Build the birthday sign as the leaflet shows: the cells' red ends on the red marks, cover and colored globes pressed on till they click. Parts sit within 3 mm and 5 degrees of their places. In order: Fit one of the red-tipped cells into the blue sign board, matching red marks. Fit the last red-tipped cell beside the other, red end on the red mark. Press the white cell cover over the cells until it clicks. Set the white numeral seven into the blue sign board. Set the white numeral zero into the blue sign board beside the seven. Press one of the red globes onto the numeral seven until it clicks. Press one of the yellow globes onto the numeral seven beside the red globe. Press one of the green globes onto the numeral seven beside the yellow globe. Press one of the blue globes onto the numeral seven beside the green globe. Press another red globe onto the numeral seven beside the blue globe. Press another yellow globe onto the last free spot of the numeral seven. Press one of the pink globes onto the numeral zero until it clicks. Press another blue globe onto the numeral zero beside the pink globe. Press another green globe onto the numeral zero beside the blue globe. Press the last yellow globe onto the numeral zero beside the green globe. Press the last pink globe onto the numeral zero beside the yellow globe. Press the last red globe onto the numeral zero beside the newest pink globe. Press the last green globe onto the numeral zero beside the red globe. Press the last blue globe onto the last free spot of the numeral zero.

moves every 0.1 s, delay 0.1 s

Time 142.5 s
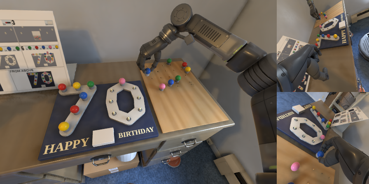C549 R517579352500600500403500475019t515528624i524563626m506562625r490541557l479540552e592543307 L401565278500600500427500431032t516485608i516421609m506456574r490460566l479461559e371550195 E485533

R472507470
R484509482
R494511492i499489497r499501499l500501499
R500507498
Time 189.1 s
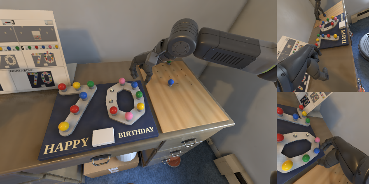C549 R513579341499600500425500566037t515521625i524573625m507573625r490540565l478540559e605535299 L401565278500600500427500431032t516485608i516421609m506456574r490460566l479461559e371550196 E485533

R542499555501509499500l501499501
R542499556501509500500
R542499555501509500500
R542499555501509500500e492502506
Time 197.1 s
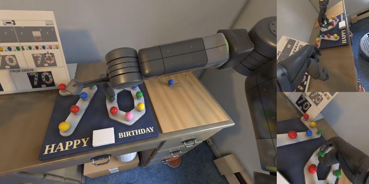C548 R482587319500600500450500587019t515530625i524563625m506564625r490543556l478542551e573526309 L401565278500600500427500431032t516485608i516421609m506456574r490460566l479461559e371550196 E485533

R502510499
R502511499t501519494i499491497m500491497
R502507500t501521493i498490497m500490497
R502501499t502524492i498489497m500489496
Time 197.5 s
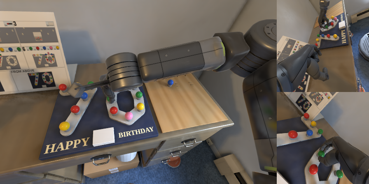C548 R482589319499600501450499587019t515530624i524563625m506564625r490543556l478542551e572527310 L401565279500600500427500431032t516485608i516421609m506456574r490460566l479461559e371550196 E485533

R502498499
R502496499t502523492
R502496499
hold
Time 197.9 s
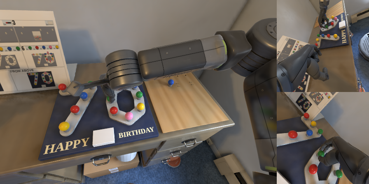C548 R482588319500600500450500587018t515531624i524563626m506564625r490543556l478542551e573527309 L401565279500600500427500431032t516485608i516421609m506456574r490460566l479461559e371550196 E485533

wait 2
Rt501517494i499491497m500491496
R501498500t500506499i499497499m500497499
Rt500499500i500501500m500501500
R501498499t500499500i500501500
R501497499t500499500i500502500m500502500
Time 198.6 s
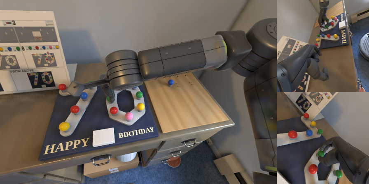C548 R482588319500600500450500587020t516530625i524565626m506565625r490543556l478542551e573527309 L401565278500600500427500431032t516485608i516421609m506456574r490460566l479461559e371550196 E485533

R502496499t500498500i500502500m500502500
R504490501t500494500i500505500m500505500r500499501l500499501
R509483504t500492500i500507500m500507500r500499502l501497503
R524481511m500505500r500498506l500499504e525493492
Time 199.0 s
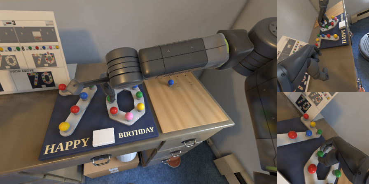C548 R483586319500600500450500587026t515527625i524568626m506568625r490543556l478541551e574526309 L401565278500600500427500431032t516485608i516421609m506456574r490460566l479461559e371550196 E485533

R540483519m500502500r500499504l500499503e543497488
R554490525r500499507l500500505e554505484
R561495529
R563498531r500499503l501500504
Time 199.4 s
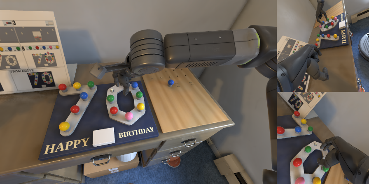C548 R496579326500600500450500587037t515521625i524573626m506573625r490541562l478539556e589525304 L401565278500600500427500431032t516485608i516421609m506456574r490460566l479461559e371550196 E485533

R564499531r500500501
R564500531e547516472
R564500531e539513472
R564499531
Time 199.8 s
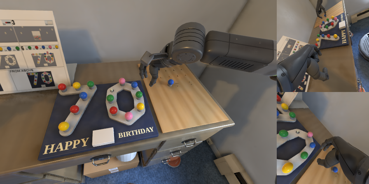C549 R521579339500600500450500587037t515521625i524573626m506573625r490540566l479539559e610532294 L401565278500600500427500431032t516485608i516421609m506456574r490460566l479461559e371550195 E485533

R561502529
R551509524
R539516518
R521517510
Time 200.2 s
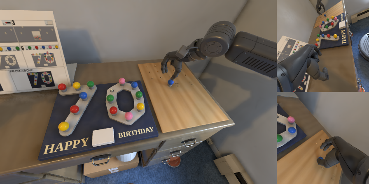C549 R545581351500600500450500587037t515521625i524573626m506573625r490540566l479539559e622538285 L401565278500600500427500431032t516485608i516421609m506456574r490460566l479461559e371550196 E485533

R508515504
R501510499
R500505499
R500501499
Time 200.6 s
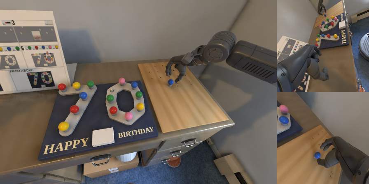C549 R550587354500600500450500587037t515521625i524573626m506573625r490540566l479539559e624541283 L401565278500600500427500431032t516485608i516421609m506456574r490460566l479461559e371550196 E485533

hold
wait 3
R499499499
hold
hold
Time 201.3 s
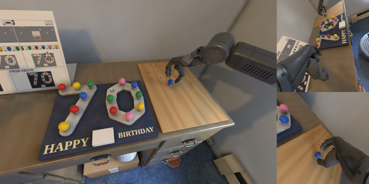C549 R550588354500600500450500587037t515521625i524573626m506573625r490540566l479539559e624542283 L401565278500600500427500431032t516485608i516421609m506456574r490460566l479461559e371550196 E485533

hold
R500506499t500504500i499496500m500497500
R500512499t500506500i499494500m500495500
R500515499i500494500m500495500e500500500
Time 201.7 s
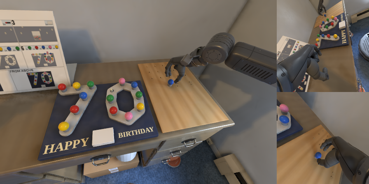C549 R550589354500600500450500587036t515522625i524572626m506572625r490540566l479539559e623542283 L401565278500600500427500431032t516485608i516421609m506456574r490460566l479461559e371550196 E485533

R501511499t499505500i500494500m500495500
R500505499t499505500i500494500m500495500
Rt500505500i500494500m500495500
Rt501503499i500497499m500498499
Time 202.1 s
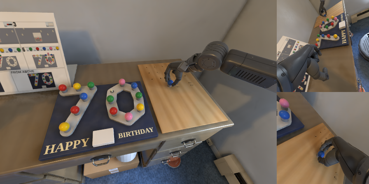C548 R549594354500600500450500587022t515528625i524565626m506566626r490540566l479539559e623543284 L401566279500600500427500431032t516485608i516421609m506456574r490460566l479461559e371550196 E485533

R501501499t501510497i499496498m500496498r500500498l500500498
Rt502517495i499493497m500494497r500500497
Rt502518494i499492497m500493497l501500497
Ri499491497m500492497r500500497
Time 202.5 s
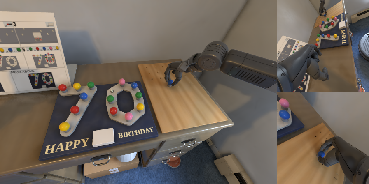C548 R549594354500600500450500587020t515529624i524563625m506565625r490540564l479539558e623543284 L401566279500600500427500431032t516485608i516421609m506456574r490460566l479461559e371551196 E485533

R500499499t502517495i498491498r500500497l501500498
R500492499l500500498
R500482499r499500497l500500498
R497468499
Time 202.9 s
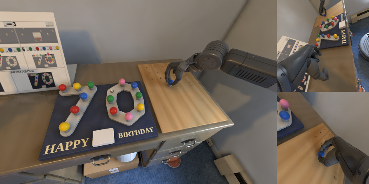C548 R549593354500600500450500587019t515530624i524563626m507565625r491540561l479539555e623543283 L401566279500600500427500431032t516485608i516421609m506456574r490460566l479461559e371550196 E485533

R490460497r500501497l500501498
R473463492
R456473487e478480520
R444485484r499501499l500501498e471480525
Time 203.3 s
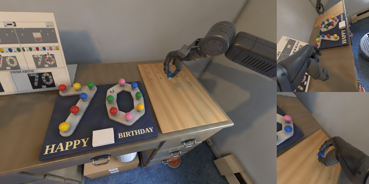C548 R542579352500600500450500587019t515530624i524563626m507565625r490541558l479540553e621539286 L401565279500600500427500431032t516485608i516421609m506456574r490460566l479461559e371550196 E485533

R440493483e465482527
R439498482e461485527
R439498482i499491497r500501499e458485526
R439499481e452486525
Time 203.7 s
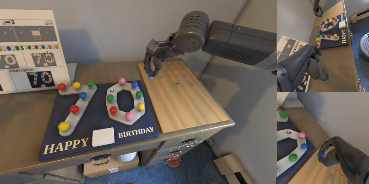C549 R519576345500600500450500587019t515530624i524563626m507565625r490542557l478541551e608530295 L401565278500600500427500431032t516485608i516421609m506456574r490460566l479461559e371550195 E485533

R439500481e450488523
R440499482e447489520
R442501483e448493517
R450507486e452496513
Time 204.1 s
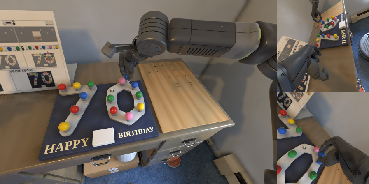C548 R494576337500600500450500587019t515529624i524563626m507565625r490542556l478541551e588525304 L401565278500600500427500431032t516485608i516421609m506456574r490460566l479461559e371550196 E485533

R462514489
R480516494
R493514496
R501509499
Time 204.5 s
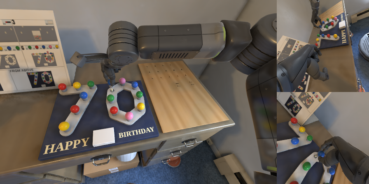C549 R481581333500600500450500587019t515529624i524563626m507565625r490542556l478541551e573525308 L401565278500600500427500431032t516485608i516421609m506456574r490460566l479461559e372550196 E485533

hold
R501500499
hold
hold
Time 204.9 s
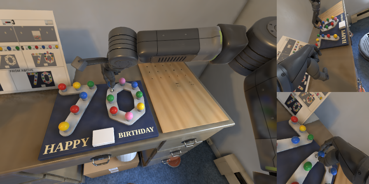C549 R480583333500600500450500587019t515529624i524563626m507565625r490542556l478541551e572526309 L401565278500600500427500431032t516485608i516421609m506456574r490460566l479461559e371550196 E485533

R501499500
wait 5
R502499499
hold
hold
hold
R501500499t503520494i498490497m499491497r500501500
R501502498t504522492i498489496m499490496
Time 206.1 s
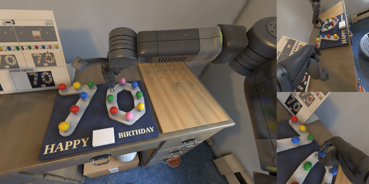C549 R481583333500600500450500587019t515529624i524563626m507565625r490542556l478541551e573526309 L401565278500600500427500431032t516485608i516421609m506456574r490460566l479461559e371550195 E485533

R501504498t504523492i498488496m499489496
R501505499t503523492
R501506499
R501507499
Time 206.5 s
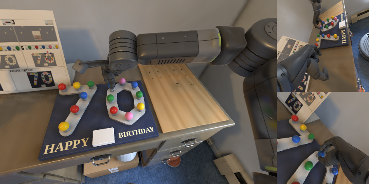C549 R481585333500600500450500587018t516530624i524563625m506564625r490543556l478541551e572527309 L401565278500600500427500431032t516485608i516421609m506456574r490460566l479461559e371550196 E485533

R501509499
R501511499
R501510499
R502511500
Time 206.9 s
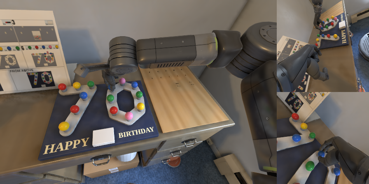C548 R480588333500600501450499587018t516530624i524563625m506564625r490543556l478541551e572529310 L401565278500600500427500431032t516485608i516421609m506456574r490460566l479461559e371550196 E485533

R502507500e499499500
R502502499e500496499
R502499499e499499500
R502496499e500500500
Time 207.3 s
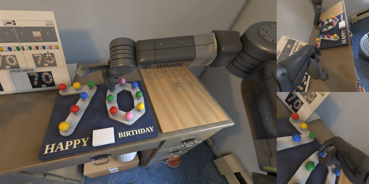C548 R480588334500600500450499587018t516530624i524562625m505564625r490543556l478541551e572528310 L401565279500600500427500431032t516485608i516421609m506456574r490460566l479461559e371550196 E485533

Re500500500
hold
hold
R501497499
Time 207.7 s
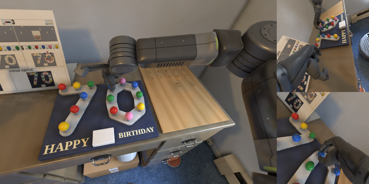C549 R481588333500600500450500587018t516530624i524563625m505564625r490543556l478541551e572528309 L401565278500600500427500431032t516485608i516421609m506456574r490460566l479461559e371550195 E485533

Rt501522492
Rt501511497i499494498m500494498
R501498499t501500500i500501500m500499500
Rt500499500m500501500
R501497499t500499500i500501500m500502500
R501493499t500498500i500502500
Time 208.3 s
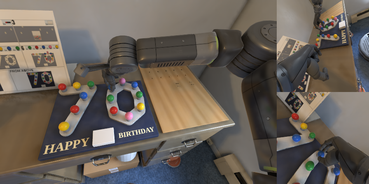C549 R480587333500600500450500587021t516529624i524564626m505566626r490543556l478541551e572528309 L401565278500600500427500431032t516485608i516421609m506456574r490460566l479461559e371550195 E485533

R501486500t500497500i500503500m500502500
R502476500t500492500i500509500m500508500r500498503l500500502
R503466499t499490500i500511500m500510500r500497504l500499503e502483494
R510464496t499492500r500498507l501498506
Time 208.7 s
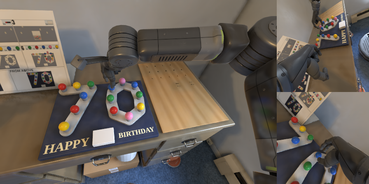C549 R481581333500600500450500587033t516523624i524571626m506571626r490542558l478541552e573526308 L401565278500600500427500431032t516485608i516421609m506456574r490460566l479461559e371550195 E485533

R522468491i499504500m501504500l500499504
R533478487r500500504l500500503
R541486486r500500502l500500502
R543491485r500500502
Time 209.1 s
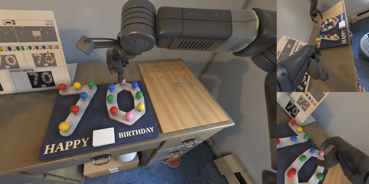C548 R490570330500600500450500587045t515517624i524577626m506577626r490540564l478540557e581520305 L401565278500600500427500431032t516485608i516421609m506456574r490460566l479461559e371550196 E485533

R543493485l500500502e542501483
R543493484e540502481
R543493484l501500501e541505479
R543493485e538508478
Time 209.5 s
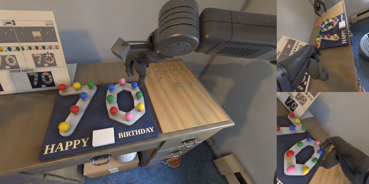C548 R507567324499600500450499587045t515517624i523577626m506577626r490540566l478540559e597522299 L401565278500600500427500431032t516485608i516421609m506456574r490460566l479461559e371550196 E485533

R542493486e537511477
R535494488e531510479
R526495490e523507483
R516497494
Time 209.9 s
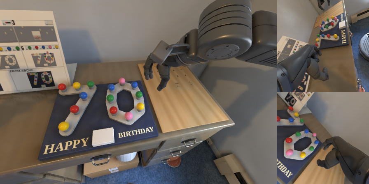C549 R522565319499600500450499587045t515517624i523577626m506577626r490540566l479540559e612525289 L401565278500600500427500431032t516485608i516421609m506456574r490460566l479461559e371550196 E485533

R508498497
hold
R501498499
hold
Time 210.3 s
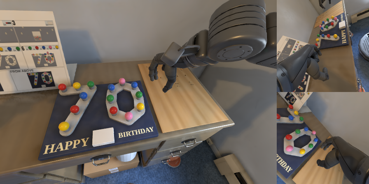C548 R525564318500600500450500587045t515517624i523577626m506577626r490540566l479540559e616526287 L401565279500600500427500431032t516485608i516421609m506456574r490460566l479461559e371550196 E485533

hold
hold
hold
hold
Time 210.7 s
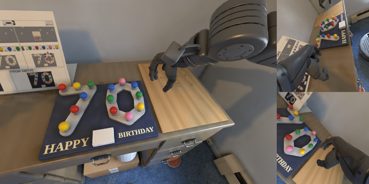C548 R525564318500600500450500587045t515517624i523577626m506577626r490540566l479540559e616526287 L401565279500600500427500431032t516485608i516421609m506456574r490460566l479461559e371550196 E485533

hold
hold
hold
hold
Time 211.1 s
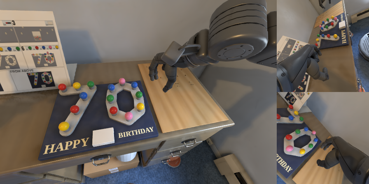C548 R525564318500600500450500587045t515517624i523577626m506577626r490540566l479540559e616526287 L401565279500600500427500431032t516485608i516421609m506456574r490460566l479461559e371550196 E485533

done
